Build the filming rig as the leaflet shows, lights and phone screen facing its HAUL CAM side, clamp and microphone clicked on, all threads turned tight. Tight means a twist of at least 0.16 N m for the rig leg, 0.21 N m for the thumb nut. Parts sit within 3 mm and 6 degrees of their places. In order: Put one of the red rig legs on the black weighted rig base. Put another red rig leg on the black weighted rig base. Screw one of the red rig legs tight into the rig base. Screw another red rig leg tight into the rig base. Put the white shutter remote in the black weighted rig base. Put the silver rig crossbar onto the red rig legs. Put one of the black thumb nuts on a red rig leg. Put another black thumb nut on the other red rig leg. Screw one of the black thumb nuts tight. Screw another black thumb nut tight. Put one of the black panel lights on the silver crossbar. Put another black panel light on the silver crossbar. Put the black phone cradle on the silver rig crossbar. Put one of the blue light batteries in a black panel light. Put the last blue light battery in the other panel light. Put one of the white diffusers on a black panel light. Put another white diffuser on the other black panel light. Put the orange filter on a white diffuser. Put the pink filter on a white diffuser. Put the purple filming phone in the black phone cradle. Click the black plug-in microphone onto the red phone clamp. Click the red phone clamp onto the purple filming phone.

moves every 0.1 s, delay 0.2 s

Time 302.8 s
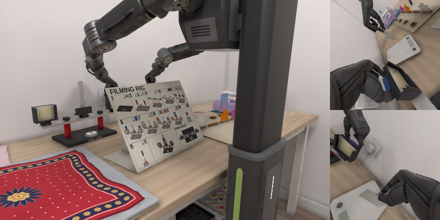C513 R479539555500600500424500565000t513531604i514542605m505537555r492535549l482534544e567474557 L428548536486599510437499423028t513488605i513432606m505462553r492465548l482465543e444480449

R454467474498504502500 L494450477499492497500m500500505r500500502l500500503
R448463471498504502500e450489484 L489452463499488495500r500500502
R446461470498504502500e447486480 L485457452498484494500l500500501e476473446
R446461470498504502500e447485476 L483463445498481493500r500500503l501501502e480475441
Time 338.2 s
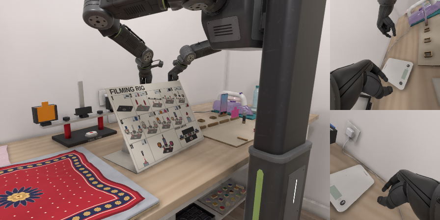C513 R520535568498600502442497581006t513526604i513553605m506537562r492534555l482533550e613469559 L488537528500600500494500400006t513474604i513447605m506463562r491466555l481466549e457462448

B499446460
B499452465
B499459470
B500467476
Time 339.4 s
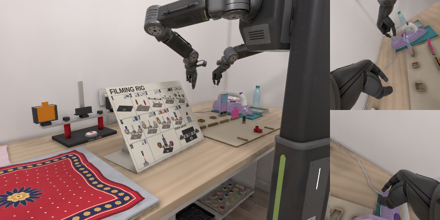C513 R579535596498600503459497591006t513526604i513553605m506537562r492534555l482533550e663469569 L540537563500600500475500403006t513474604i513447605m506463562r491466555l481466549e490462488

R510504493500498500500t500498500i500502500
R518509485500495500500t500495500i500505500
R529515476499491499500
R537520470499489499500
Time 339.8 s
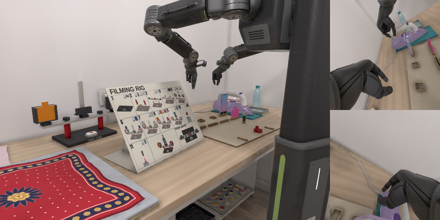C513 R581536596498600503458497591008t513525604i513554605m506537562r492534555l482533550e665470569 L540537563500600500475500403006t513474604i513447605m506463562r491466555l481466549e490462488

R542522467499488499500e541505488
R544525465499487499500e541504486
R542526466498488499500e538504485
R539529468498488499500e533505485
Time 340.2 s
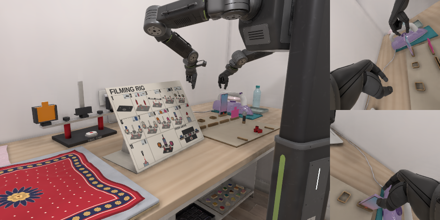C513 R594543585499600502445498584013t512521604i513558605m506537563r492534555l482533550e678471565 L540537563500600500475500403006t513474604i513447605m506463562r491466555l481466549e490462488

R530528475498491499500
R520526483499494500500
R511517490
hold
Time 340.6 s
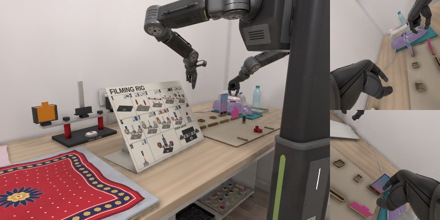C513 R604551577500600501437499577013t512521604i513558605m506537563r492534555l482533550e687474561 L540537563500600500475500403006t513474604i513447605m506463562r491466555l481466549e490462488

hold
R500500499
hold
hold
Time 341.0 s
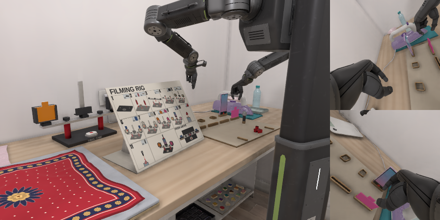C513 R606555575500600500436500577013t512521604i513558605m506537563r492534555l482533550e688475560 L540537563500600500475500403006t513474604i513447605m506463562r491466555l481466549e490462488

hold
hold
R500500500
hold
hold
R500499499
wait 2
R499514498500500499500 L513500507500504500500t500506500i500494500
R499528498 L528501516500509500500t500512500i500488500
R499538497 L544503527500515500500t500516500i500484500
R500537498t500504500i500497500 L554504534500518500500t500518500i500482500e537498551
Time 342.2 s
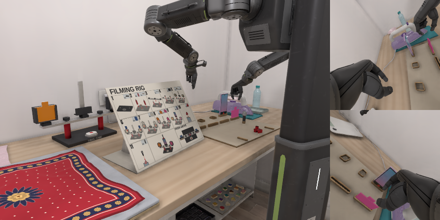C513 R606557575500600500436500577013t512521604i513558605m506537563r492534555l482533550e687477560 L542537564500600500473500404011t513477605i513444605m506463562r491466555l481466549e492462491

R501526499t500506500i500495500 L561504538500520500500t500518500i500483500e545496554
R501513499500499500500i500495500 L564503539501520500500t500518499i500485500e552496554
Rt500505500i500495500 L564502539501521500500t500514498i500487498
Rt500504500i500495500 L563503538501521500500
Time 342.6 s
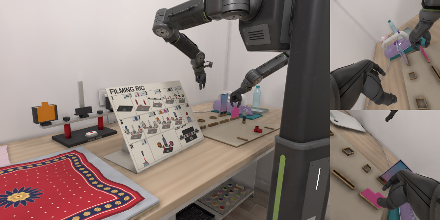C513 R606568575500600500436500577007t513525605i513554605m506537563r492534555l482533550e684482559 L559539576500600499454499411045t513499605i513421605m505463562r491466555l481466549e505461508

Rt500504500i501495500 L562502539501521500500i500496499
Rt500504500i501494500 L561503538501520499500
Rt500505500i501495500 L554503532501517499500
Rt500505500i501495499 L544502524501514499500
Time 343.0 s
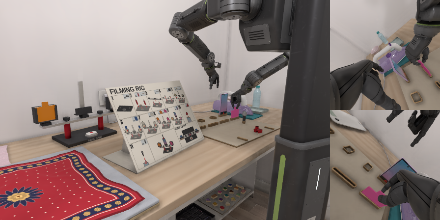C513 R606569575501600500435501576000t513530605i513548606m506537563r492534555l482533550e684483559 L580540589499600499435498424061t513510603i513410604m505463562r491466555l481466549e525465520

Rt500503500i500497500 L527501514501509499500e535523505
R499499498t500505498i500494498m500500499
Rt501506497i501492497m500500497r500500497l500500498
Rt501508497i502491497
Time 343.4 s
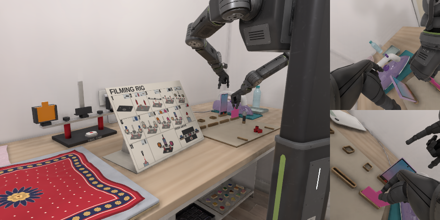C513 R606569575501600500435501576000t513533605i514546606m506537562r492534555l482533550e684482559 L594541597500600499424499435061t513510603i513411604m505463562r491466555l481466549e538473524

Rm500500497l500500498 L500499498501500500500
R500497499m500500497r500500498l500500498 L500499498
R500485499r500500498e502490503
R500470499m500500497r500500498l500501498e506482505
